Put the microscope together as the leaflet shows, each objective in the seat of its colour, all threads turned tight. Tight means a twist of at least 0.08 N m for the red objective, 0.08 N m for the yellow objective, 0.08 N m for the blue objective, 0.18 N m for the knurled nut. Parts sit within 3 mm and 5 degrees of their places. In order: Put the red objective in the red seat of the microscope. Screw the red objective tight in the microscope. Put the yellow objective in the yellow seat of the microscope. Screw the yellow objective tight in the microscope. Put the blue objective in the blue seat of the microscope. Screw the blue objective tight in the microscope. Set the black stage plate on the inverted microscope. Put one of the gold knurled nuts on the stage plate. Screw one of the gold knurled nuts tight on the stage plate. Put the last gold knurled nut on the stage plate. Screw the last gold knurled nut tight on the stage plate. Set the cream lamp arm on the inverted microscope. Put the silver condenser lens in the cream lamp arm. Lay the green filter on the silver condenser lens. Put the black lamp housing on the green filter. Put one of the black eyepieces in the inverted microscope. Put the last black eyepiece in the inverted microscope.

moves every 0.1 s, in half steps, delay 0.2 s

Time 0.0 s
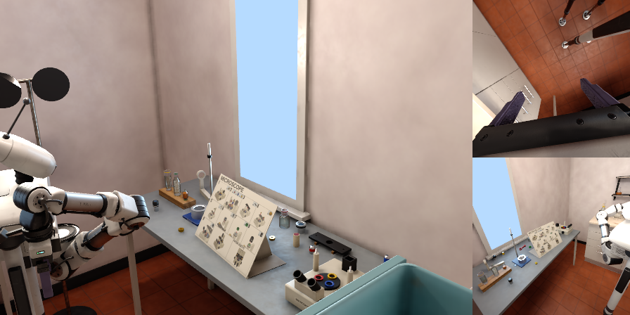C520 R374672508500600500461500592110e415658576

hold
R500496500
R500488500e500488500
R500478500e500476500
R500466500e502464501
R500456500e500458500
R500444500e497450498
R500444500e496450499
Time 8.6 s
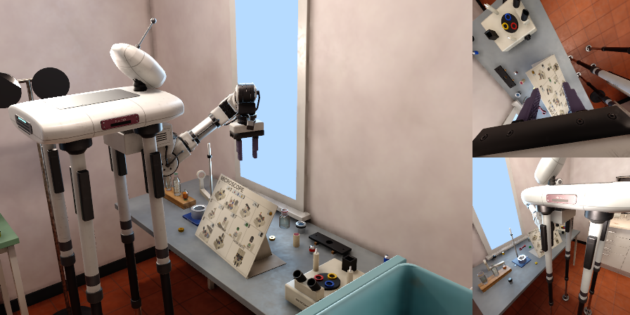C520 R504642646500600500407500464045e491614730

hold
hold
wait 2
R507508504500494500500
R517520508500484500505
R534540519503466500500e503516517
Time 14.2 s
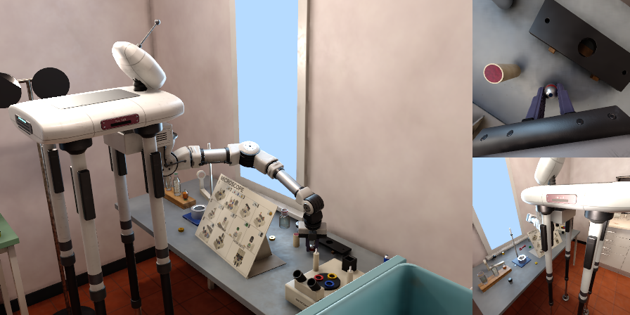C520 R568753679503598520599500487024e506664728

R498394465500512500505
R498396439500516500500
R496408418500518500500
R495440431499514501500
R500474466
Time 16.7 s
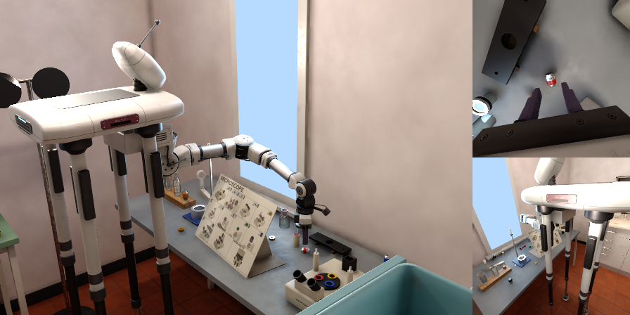C520 R561745680500600500488500401040e501663743

R500514500
R500526500499498501500
R500534500499498501494
R500544500
R500546500500498500500
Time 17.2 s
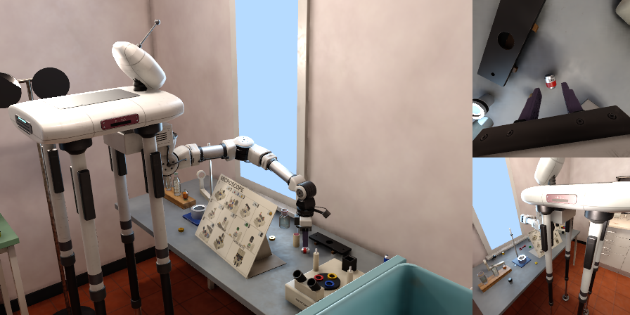C520 R561750680500600500489500401040e501665743

R500540500
R500530500
R500520500
R501512501
hold
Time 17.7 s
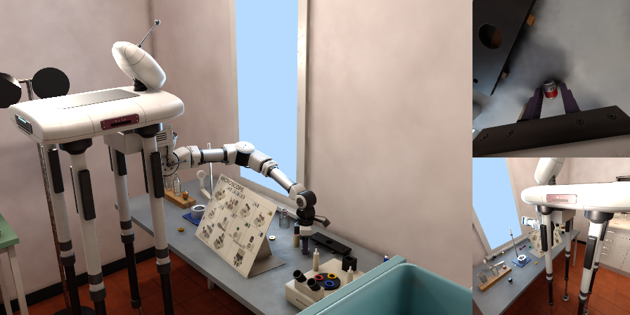C520 R561758680499600500490500401034e501670741

hold
hold
R499500499499500499485
hold
R500500500500500500500
hold
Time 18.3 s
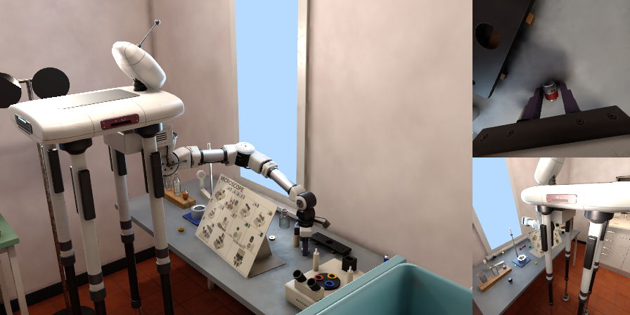C520 R561759680500600499490499401034e501671742

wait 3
R500500500500500500494
hold
hold
R499494499
R499486496
R495470482
R491456466
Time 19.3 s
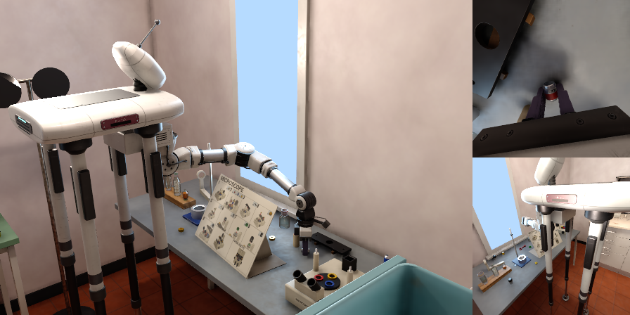C520 R561758680500600499490499401023e501670741

R484444439500502500500
R478438423500504500500
R473438404
R470442396500504500500
R469444389
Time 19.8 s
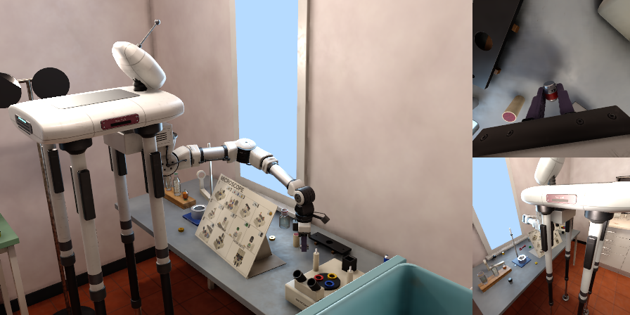C520 R557746667500600500488500401023e504663735

R467446390500504500500
R467448390500504500500
R467448390500504500500
R469450392500504500500
R472452397500504500500
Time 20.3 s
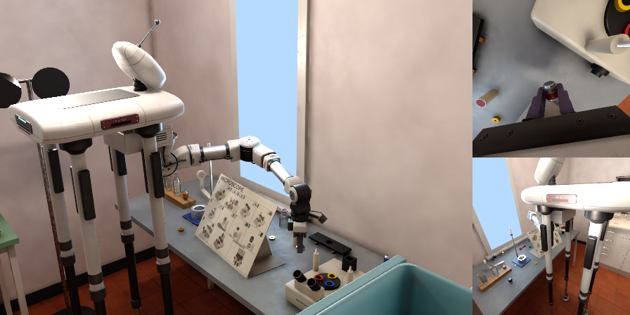C520 R549733640500600500485500401023e509657717

R476460413
R481468431500502500500
R488478458
R493488476
R497494492
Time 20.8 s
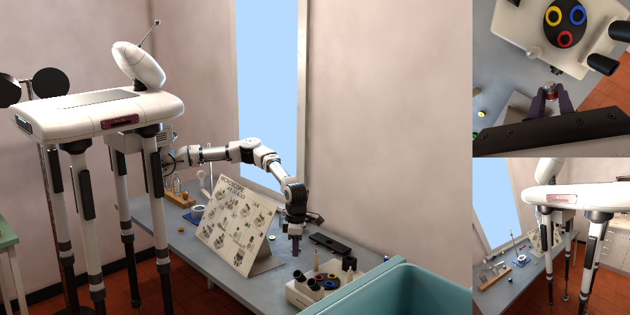C520 R543722617500600500483500402023e509653700

hold
R500500500
hold
hold
B497501503
B487502511
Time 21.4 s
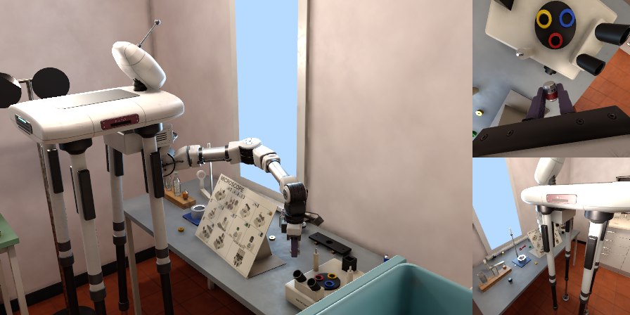C520 R542722616500600500483500402023e509653700

B473504522
B458505533
B447506543
B439507550
B435507553
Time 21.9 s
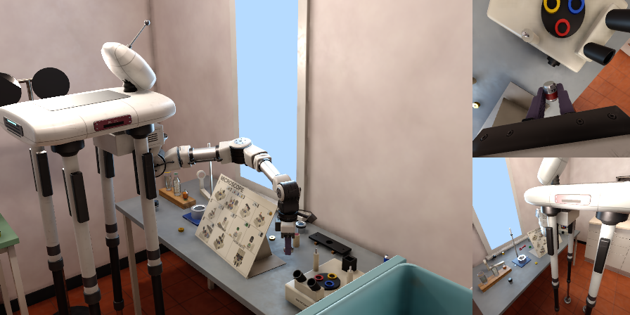C520 R533722623500600500491500400023e493653703

B435507552
B439506549
B446506544
B457505535
B471504524
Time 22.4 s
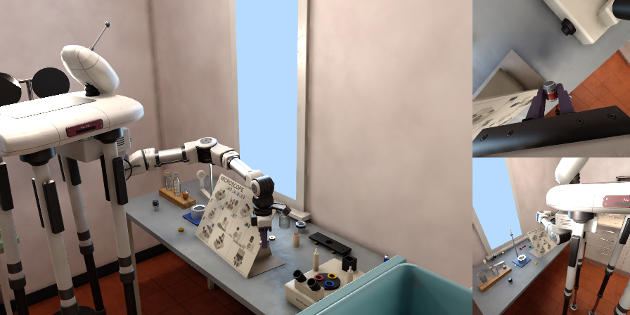C520 R511721634500600500510500400023e459653706

B487502512
hold
hold
hold
hold
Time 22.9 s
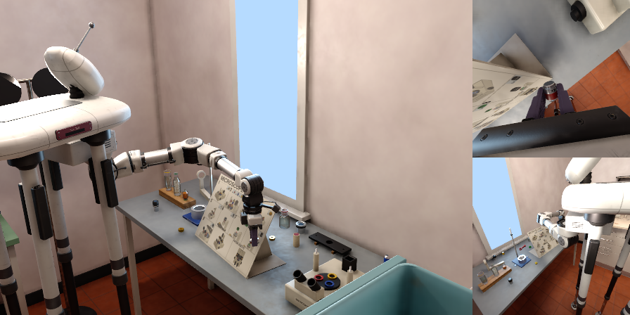C520 R508722636500600500513500401023e451653706

hold
hold
R508510498500494500500
R519522494500484500500
R539544488500468500500
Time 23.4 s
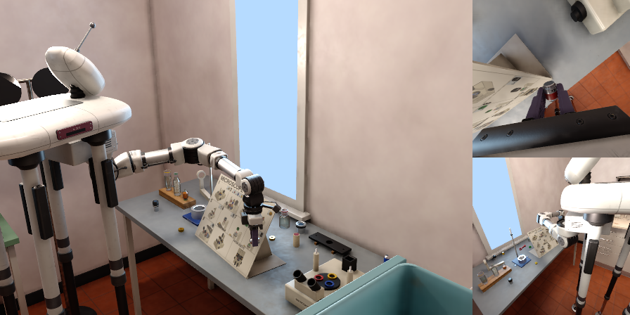C520 R509723636500600500515500401023e451654706

R554564482500456500500
R566586478499444498500
R567596477501438497500
R557592483501446497500
R541578487501460497500
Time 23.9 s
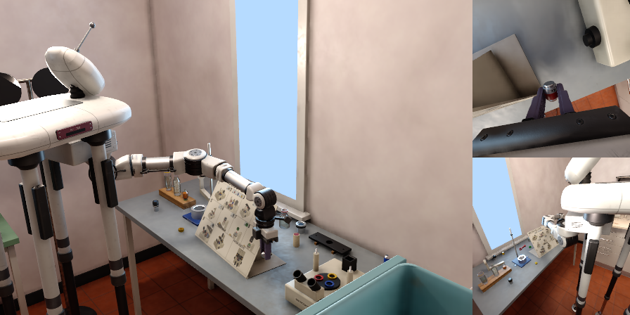C520 R521739632499600500551500414023e454665690

R524554494501478497500
R512532496499490498500
R504512500
hold
hold
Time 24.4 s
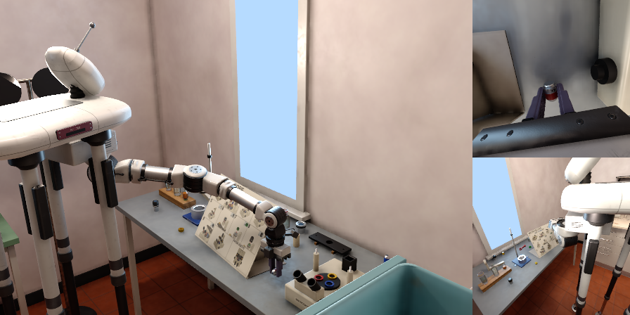C520 R527752630500600500567500425023e453673679

R499502498
R499508498
R499516498502500499500
R500522500
R500524500
R501524502
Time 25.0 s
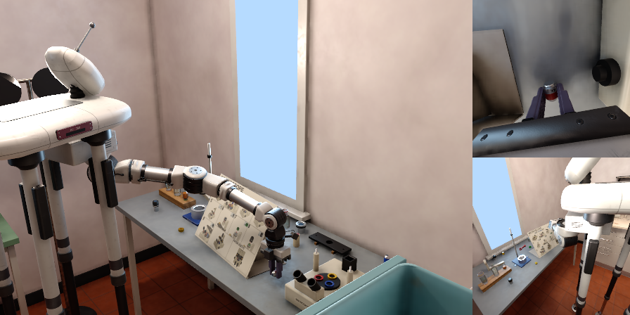C520 R527755630500600501567500425023e453675678

R500520500
R500514500
R500508500
hold
R500502500
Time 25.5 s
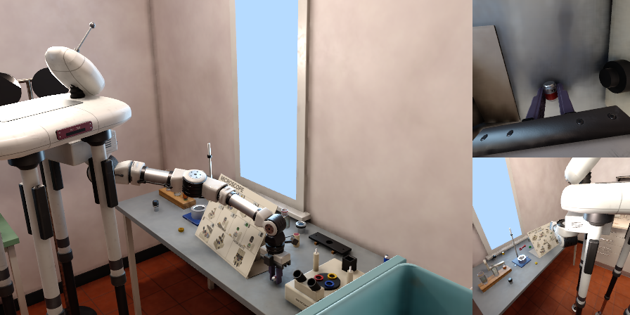C520 R527759630500600501567500425023e453677677

hold
hold
R500500500500500500515
hold
hold
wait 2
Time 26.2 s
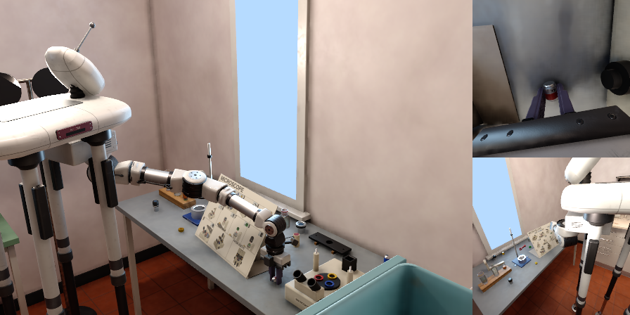C520 R527759630500600501567500425031e453678676

hold
R500496500
R500490500
R500480500501500497500
R501468502504500495500
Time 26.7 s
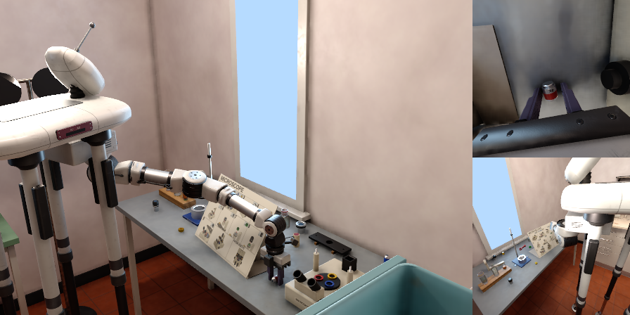C520 R527759630500600501567500425038e453677677

R504458503509500491503
R504454503515500485500
R504460503520500478500
R505468504524500473500
R505478504527500470500
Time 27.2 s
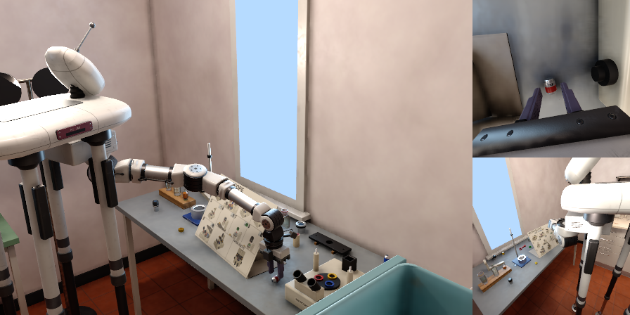C520 R527750630509599508567500425041e454669681

R504484503527500470500
R501488502529500469500
R501488502529500469500
R499490498529500469500
R499492498529500469500
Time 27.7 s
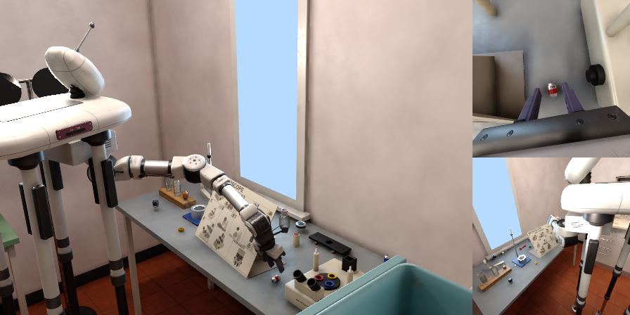C520 R528745631534589530567500425041e454661678

R498496496526500472500
R498496496522500474500
R498496496518500479500
R497496499513500486500
R498498501508500493500
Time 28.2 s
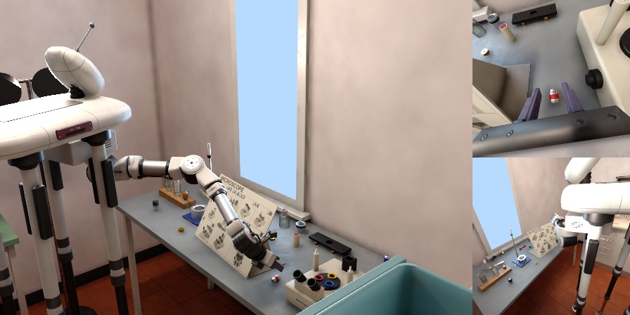C520 R528744631554569548567499425041e453661670

hold
hold
hold
R500506500
R500514500
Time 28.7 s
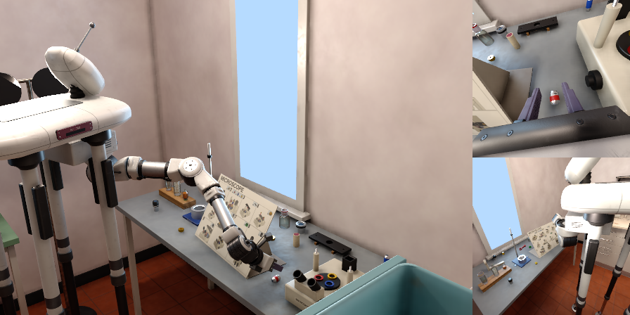C520 R528743631557564551566500425041e453661668

R501526502
R501536502500500500492e498536505
R501544502e498544501
R501546502e496542497
R500540500
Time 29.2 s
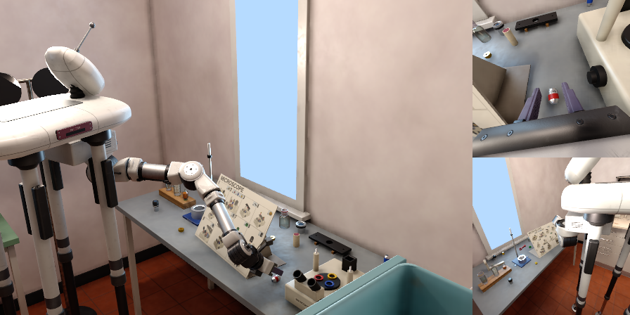C520 R528751631557564551567500425041e453668668

R500532500
R500520500
R500512500
hold
hold
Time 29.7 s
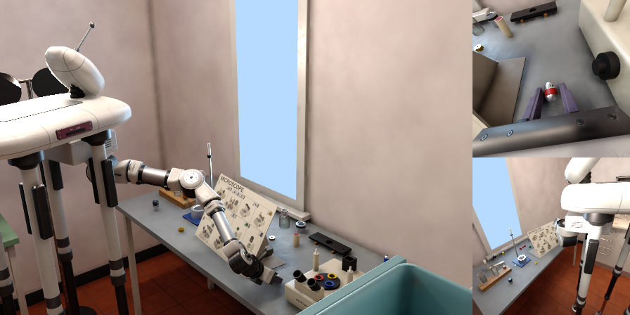C520 R528757631557564551567500425033e452673666

hold
R500500500500500500486
hold
hold
hold
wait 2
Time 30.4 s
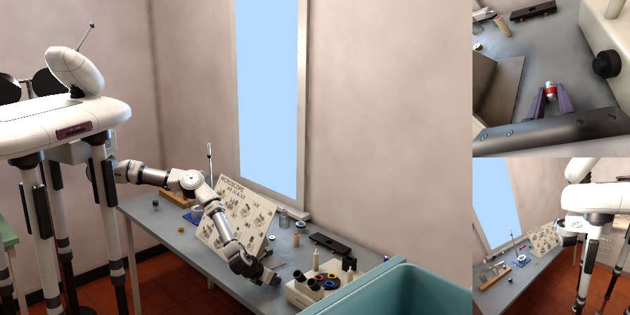C520 R528758631557564551567500425023e452673666

R500498500500500500494
R500492500
R500482500501502502500
R499466503508510511500
R498448505520520524500
R498434508534536538500
R496428509545548553500
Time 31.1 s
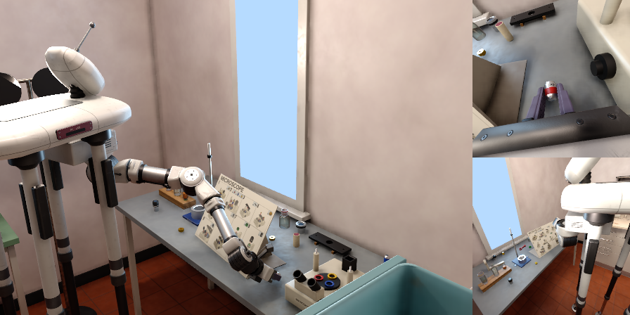C520 R527750632555566551558514420023e453668668

R495428512553558565500
R495432512554564571500
R495434512554568575500
R495436512553570576500
R493436513548572576500
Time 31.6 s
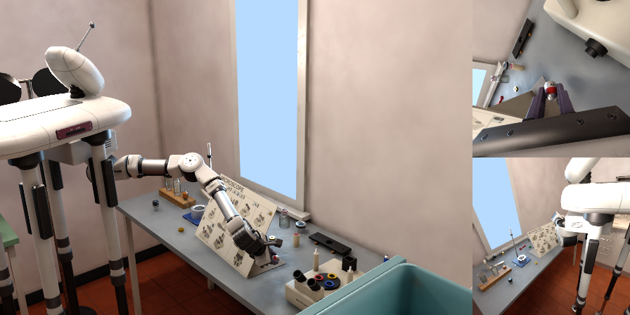C520 R526734634545571555498562422023e453655670

R493438513545572576500
R495442512540564569500
R495452507532554560500
R498466505521540543500
R497480504513526527500
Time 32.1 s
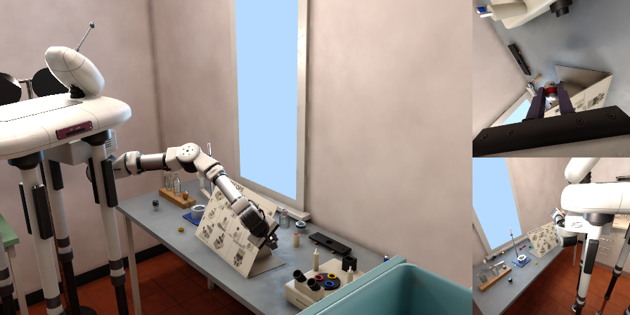C520 R525719637533574559425558469023e452647670

R499490503507512512500
hold
hold
R500500500
hold
B504499497
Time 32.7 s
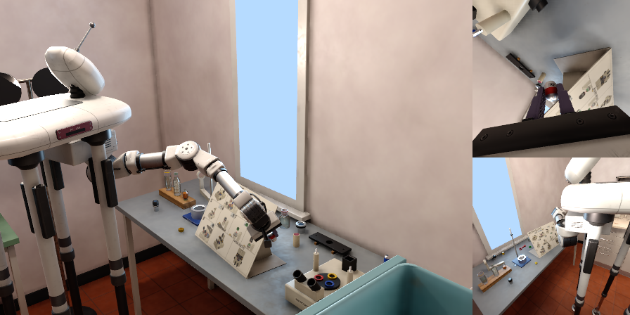C520 R524717637531575559415550481023e452646669

B513496490
B526491478
B539485467
B550480457
B558477451
B562476447
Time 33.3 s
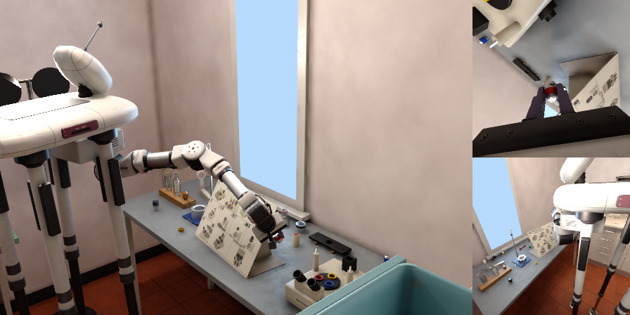C520 R536717630536574557414550488023e466646668

B562476447
B558478450
B551481456
B541485465
B528489476
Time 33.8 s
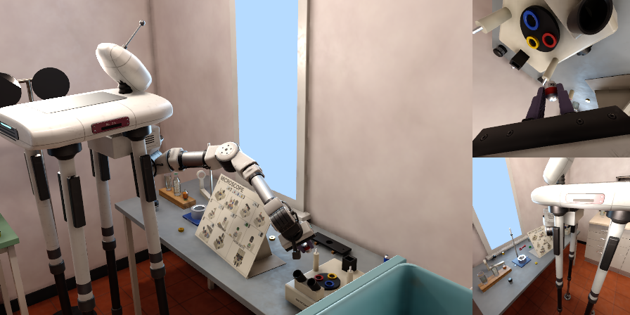C520 R560717611545575549413550504023e497646660

B514494487
hold
hold
hold
hold
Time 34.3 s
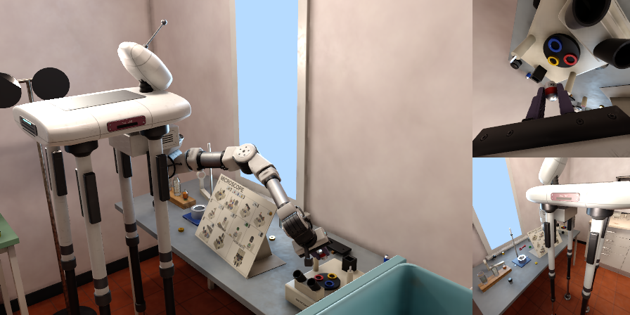C520 R564717604547574547414550508023e505646657

hold
hold
R499502501504506504500
R500508503509512511500
R500516508517526522500
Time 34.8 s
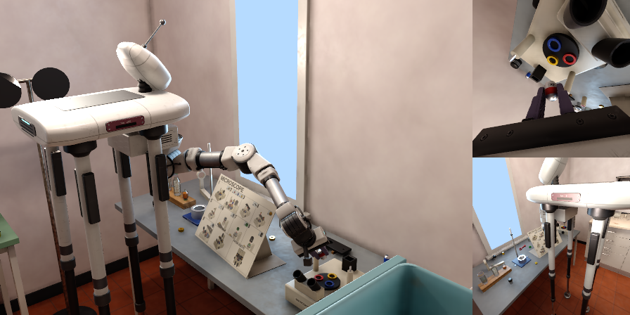C520 R564717605547575547413549509023e505646657

R500522508527536532500
R499530510533546540500
R497538509535550545500
R499538507529544539500
R499536504522532529500
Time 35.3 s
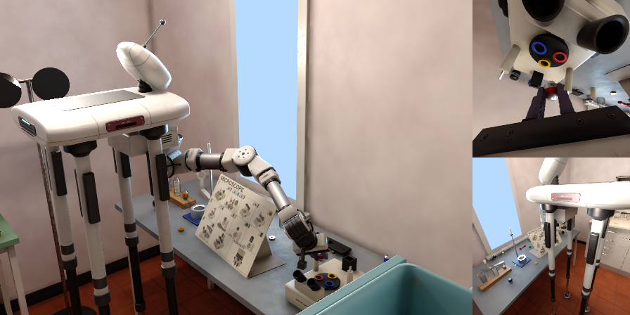C520 R564723607541576550412518545023e505650656

R499526501513518515500
R499518501504508507500
hold
hold
hold
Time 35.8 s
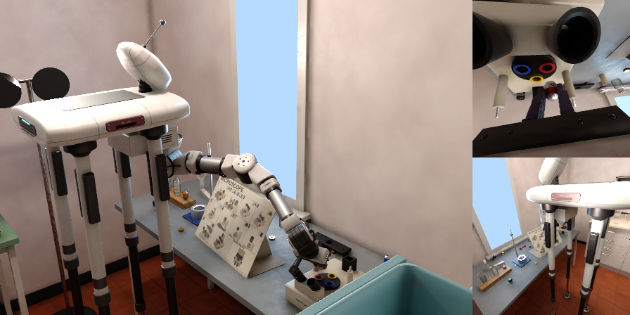C520 R564729607538577552419500559023e505655654

R500502497
R499504496
R497508494
R493510493499502501500
R491516492
R491518492
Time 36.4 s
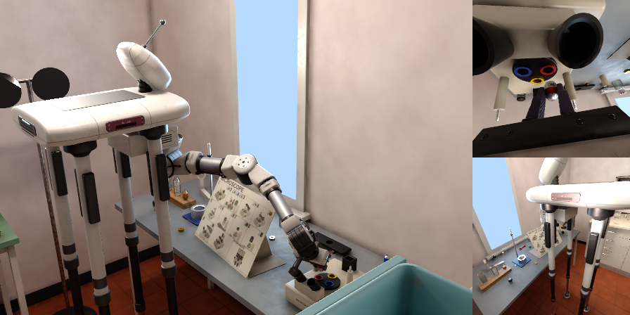C520 R564730607538577551419500559023e504656654

R496520493
R497520494
R499516499
R499512499
R500508500
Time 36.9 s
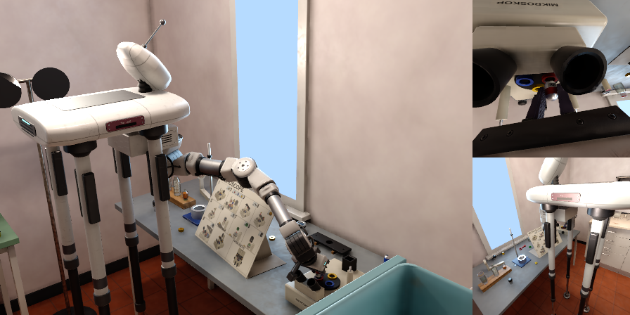C520 R562735605538577551420500560023e503659652

hold
hold
R500502500499500501510
hold
hold
hold
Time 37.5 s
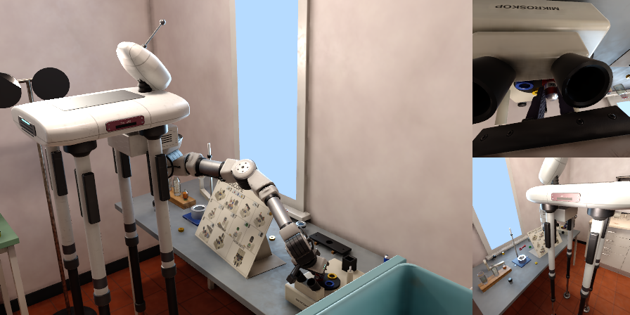C520 R562736605538578551420500560023e504659652

R501502499
hold
R500500500
R500500500497500503500
R500502500490500507500
